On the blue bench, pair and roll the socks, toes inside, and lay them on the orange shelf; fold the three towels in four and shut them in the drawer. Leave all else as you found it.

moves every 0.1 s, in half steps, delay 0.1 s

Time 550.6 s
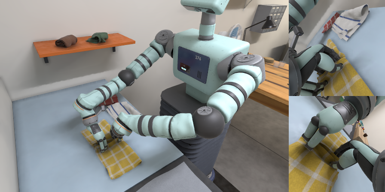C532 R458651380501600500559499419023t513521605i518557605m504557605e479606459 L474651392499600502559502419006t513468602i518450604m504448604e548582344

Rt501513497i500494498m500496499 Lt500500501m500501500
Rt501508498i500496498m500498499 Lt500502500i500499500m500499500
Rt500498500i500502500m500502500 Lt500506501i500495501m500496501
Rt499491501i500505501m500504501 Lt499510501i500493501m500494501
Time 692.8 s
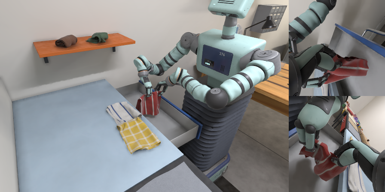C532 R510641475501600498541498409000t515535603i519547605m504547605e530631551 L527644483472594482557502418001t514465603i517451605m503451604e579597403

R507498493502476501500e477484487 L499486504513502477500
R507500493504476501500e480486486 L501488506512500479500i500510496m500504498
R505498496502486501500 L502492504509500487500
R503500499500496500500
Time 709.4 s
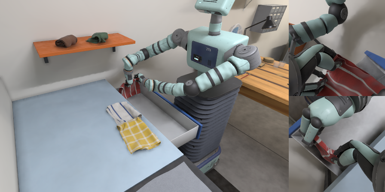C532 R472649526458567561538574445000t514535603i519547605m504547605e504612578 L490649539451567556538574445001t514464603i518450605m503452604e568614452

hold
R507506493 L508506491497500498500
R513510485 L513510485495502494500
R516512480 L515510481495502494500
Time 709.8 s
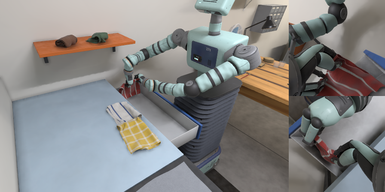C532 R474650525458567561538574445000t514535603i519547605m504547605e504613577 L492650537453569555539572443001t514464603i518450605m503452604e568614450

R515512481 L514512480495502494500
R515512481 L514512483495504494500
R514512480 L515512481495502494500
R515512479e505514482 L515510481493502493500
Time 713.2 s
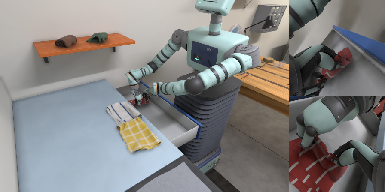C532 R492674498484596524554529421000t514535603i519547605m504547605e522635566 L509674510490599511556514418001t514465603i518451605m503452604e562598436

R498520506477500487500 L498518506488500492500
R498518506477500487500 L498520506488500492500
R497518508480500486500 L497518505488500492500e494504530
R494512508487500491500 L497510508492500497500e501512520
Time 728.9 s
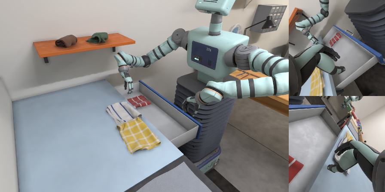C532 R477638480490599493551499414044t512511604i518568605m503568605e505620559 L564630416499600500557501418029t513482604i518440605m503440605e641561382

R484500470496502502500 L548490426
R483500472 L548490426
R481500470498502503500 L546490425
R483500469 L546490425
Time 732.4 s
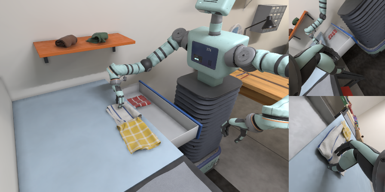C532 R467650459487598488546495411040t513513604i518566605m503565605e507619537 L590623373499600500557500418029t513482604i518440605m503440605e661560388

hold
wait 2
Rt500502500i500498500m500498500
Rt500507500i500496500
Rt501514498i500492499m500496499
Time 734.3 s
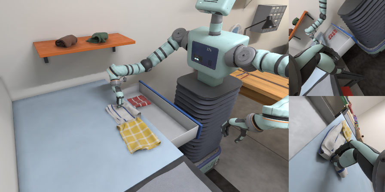C532 R467651459487598488546495411003t513534601i518549603m503550603e507619537 L590623373499600500557500418029t513482604i518440605m503440605e661560388

Ri499493498
Rm500498500
Rt501509497m500498500
Ri500493499m500497500
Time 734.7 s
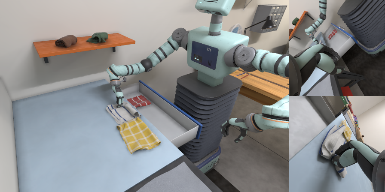C532 R467651459487598488546495411001t513535602i517548604m503549604e507619537 L590623373499600500557500418029t513482604i518440605m503440605e661560388

Rt502510496i500493498
Rt502511496i500492498m500496499
hold
Ri500492497
Rt502512496m501496499
R501504503t502513495i499491497
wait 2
R502504501m500495498
R503500499
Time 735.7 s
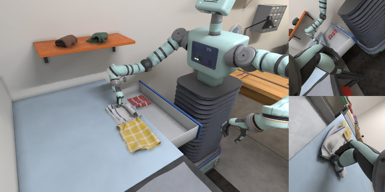C532 R467651459487598488546495411000t513535603i517547604m504548604e507619537 L590623373499600500557500418029t513482604i518440605m503440605e661560388

R505488496
R510478492
R513472492i500491496
R513470492498498499500
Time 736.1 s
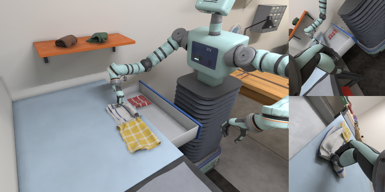C532 R468647458487598488546495411000t513534603i517547604m504547604e506618537 L590623373499600500557500418029t513482604i518440605m503440605e661560388

R511472491
R511472491500498500500
R512472493
R512470493
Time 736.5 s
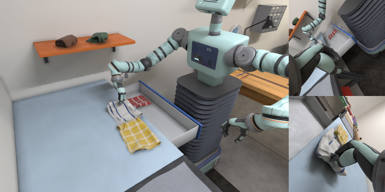C532 R471640455487598488547495412000t513534603i517547604m504547604e505616536 L590623373499600500557500418029t513482604i518440605m503440605e661560388

R513468492498498499500
R515466493
R516464494499498497500
R516464494
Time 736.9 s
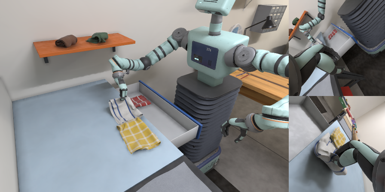C532 R473633453488598487548494413000t513534603i517547604m504547604e503613535 L590623373499600500557500418029t513482604i518440605m503440605e661560388

R516464494499498497500
R516464494498498496500
R515464493498498496500
R513466495499498497500
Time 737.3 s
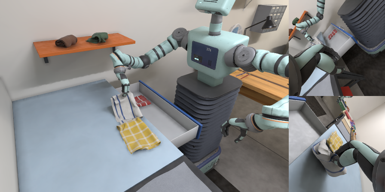C532 R477623451491599486550492413000t513534603i517547604m504547604e502610533 L590623373499600500557500418029t513482604i518440605m503440605e661560388

R513464495499498497500
R518464495498498496500e496486488
R522462500498496496500
R524460504499496494500
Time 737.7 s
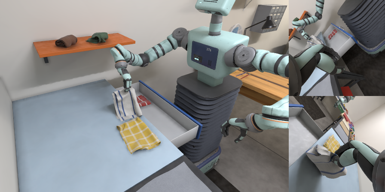C532 R481615450493599485551491415000t513535603i517547604m504547604e500607532 L590623373499600500557500418029t513482604i518440605m503440605e661560388

R524462507499496494500
R524460507497496493500
R524460507498496492500
R528468505500496493500
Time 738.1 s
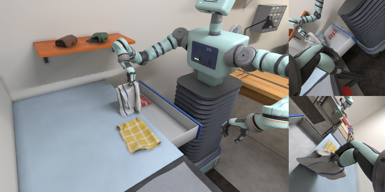C532 R486607451498599484553488416000t513535603i517547604m504547604e498603532 L590623373499600500557500418029t513482604i518440605m503440605e661560388

R541484504
R553498505501498496500
R557504505501498496500
R556506507502498497500e509518501
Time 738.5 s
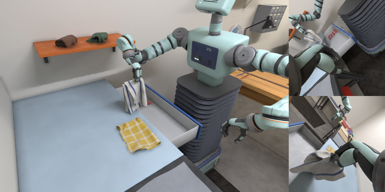C532 R496604451501599485554486417000t513535603i517547604m504547604e498604534 L590623373499600500557500418029t513482604i518440605m503440605e661560388

R556506507502498497500
R557506505501498496500
R557506505501496496500
R555504504502496497500
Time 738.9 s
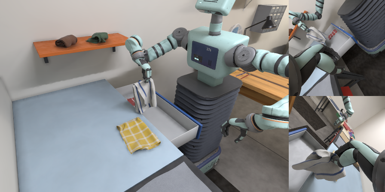C532 R509605452504599486555486417000t513535603i517547604m504547604e500608534 L590623373499600500557500418029t513482604i518440605m503440605e661560388

R555504504503498495500
R557504505
R557506505502498497500e508512491
R548506504e510512490
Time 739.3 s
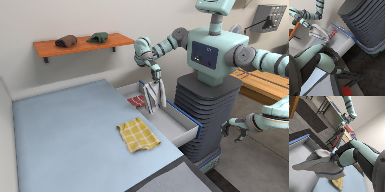C532 R521605452506599488556486418000t513535603i517547604m504547604e501609533 L590623373499600500557500418029t513482604i518440605m503440605e661560388

R527504504499498497500
hold
hold
R501500503
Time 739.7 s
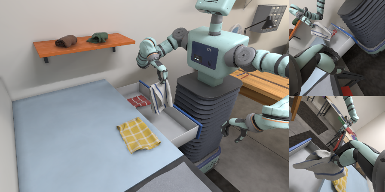C532 R526606453508599488556486419000t513535603i517547604m504547604e502610533 L590623373499600500557500418029t513482604i518440605m503440605e661560388

hold
hold
R499500504
hold
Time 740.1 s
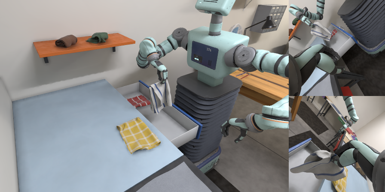C532 R526606453508599488556486419000t513535603i517547604m504547604e502610533 L590623373499600500557500418029t513482604i518440605m503440605e661560388

hold
hold
hold
hold
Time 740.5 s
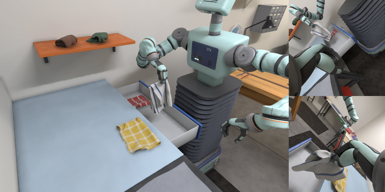C532 R526606453508599488556486419000t513535603i517547604m504547604e502610533 L590623373499600500557500418029t513482604i518440605m503440605e661560388

hold
hold
hold
hold
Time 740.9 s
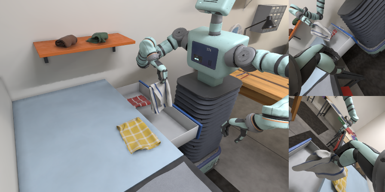C532 R526606453508599488556486419000t513535603i517547604m504547604e502610533 L590623373499600500557500418029t513482604i518440605m503440605e661560388

hold
hold
hold
hold
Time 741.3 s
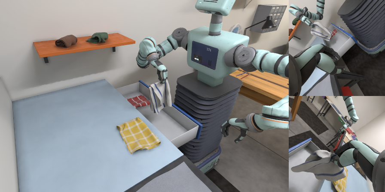C532 R526606453508599488556486419000t513535603i517547604m504547604e502610533 L590623373499600500557500418029t513482604i518440605m503440605e661560388

hold
hold
hold
hold
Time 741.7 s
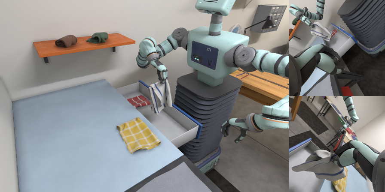C532 R526606453508599488556486419000t513535603i517547604m504547604e502610533 L590623373499600500557500418029t513482604i518440605m503440605e661560388

hold
hold
hold
hold
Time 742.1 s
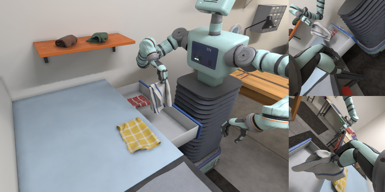C532 R526606453508599488556486419000t513535603i517547604m504547604e502610533 L590623373499600500557500418029t513482604i518440605m503440605e661560388

hold
hold
hold
hold
R522502479
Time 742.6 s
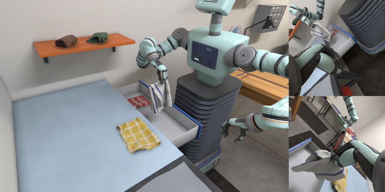C532 R526606453508599488556486419000t513535603i517547604m504547604e502610533 L590623373499600500557500418029t513482604i518440605m503440605e661560388

R542504456
R549504449e524500446
R549502449498500499500e529502447
R549504449497500498500e529502450
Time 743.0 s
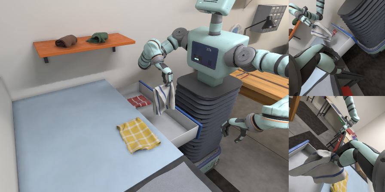C532 R535606443508599488556486419000t513535603i517547604m504547604e507610522 L590623373499600500557500418029t513482604i518440605m503440605e661560388

R548502451
R548502451e517484458
R549502449e506470463
R549504449496500499500e501462467
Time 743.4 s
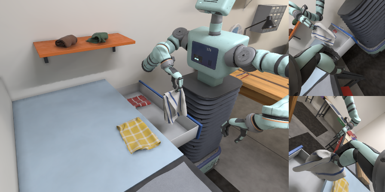C532 R546607431509599488556485419000t513535603i517547604m504547604e511606512 L590624373499600500557500418029t513482604i518440605m503440605e661560388

R547504450e503460468
R542510453497500498500e506464470
R539520457495500497500e506468473
R537524457e513476475
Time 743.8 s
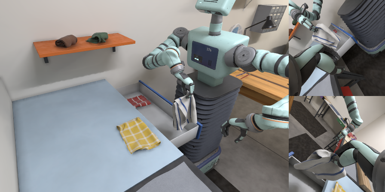C532 R557609418510598486556482419000t513535603i517547604m504547604e512598505 L590624373499600500557500418029t513482604i518440605m503440605e661560388

R535522456497502498500
R537522457495502497500
R534524460
R520532477497500498500
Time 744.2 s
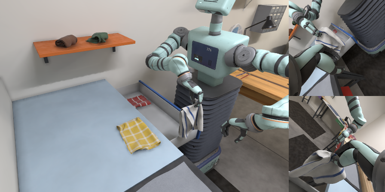C532 R564614409511598484556480419000t513535603i517547604m504547604e519597498 L590624373499600500557500418029t513482604i518440605m503440605e661560388

R506538495496500499500
R501540503496500499500
R499540504497500498500
R501542503497500498500
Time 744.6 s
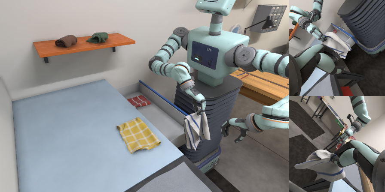C532 R565622407512598482555478420000t513535603i517547604m504547604e521603499 L590623373499600500557500418029t513482604i518440605m503440605e661560388

R499542504497500498500
R489532519495500497500
R480522532495500497500
R477520537495500497500
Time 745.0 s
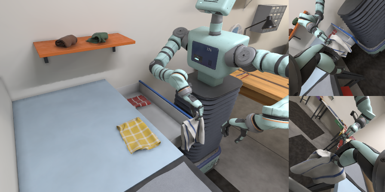C532 R564630409515597479555474420000t513535603i517547604m504547604e520610505 L590624373499600500557500418029t513482604i518440605m503440605e661560388

R476520539495500497500
R477520537495500497500
R475520536493500495500
R475520536493500495500
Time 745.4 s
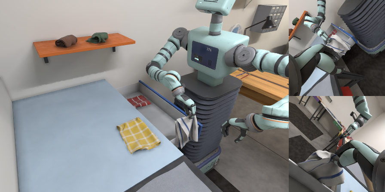C532 R558634417517595475554469422000t513535603i517547604m504547604e516616515 L590623373499600500557500418029t513482604i518440605m503440605e661560388

R477520537495500497500
R478526536497500498500
R479530534497500498500
R479530534497498498500
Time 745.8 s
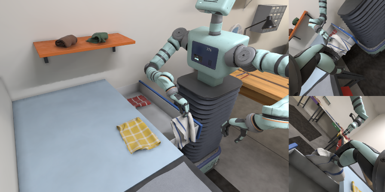C532 R553639425519594471553465423000t513535603i517547604m504547604e514621525 L590623373499600500557500418029t513482604i518440605m503440605e661560388

R476530535497498498500
R477530533498500496500e503524541
R480530532498500496500e515530539
R479532534497500498500
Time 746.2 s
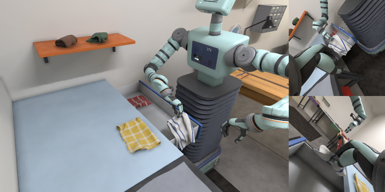C532 R548645432522592469552462424000t513535603i517547604m504547604e516627534 L590624373499600500557500418029t513482604i518440605m503440605e661560388

R479530534497500498500
R479530534497500498500
R477530533497500498500
R479526531
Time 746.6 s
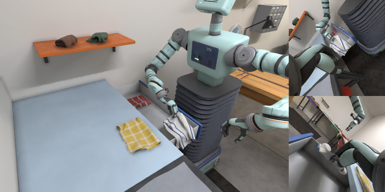C532 R544652439524591466552459425000t513535603i517547604m504547604e517630543 L590623373499600500557500418029t513482604i518440605m503440605e661560388

R480522532
R481520531
R481522531
R480520530
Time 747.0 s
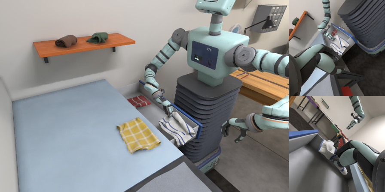C532 R538657446524591466552458425000t513535603i517547604m504548604e517631550 L590623373499600500557500418029t513482604i518440605m503440605e661560388

R479520531t502513495
R480520532
R481520531
R481520531i500490496
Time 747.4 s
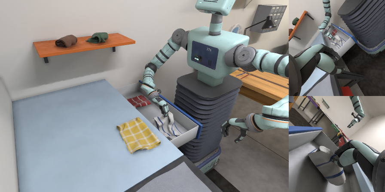C532 R534661452524591466551458425000t513535603i517548604m504548604e517632556 L590623373499600500557500418029t513482604i518440605m503440605e661560388

R480520532
R478518536
R473516540
R472514541t501513494
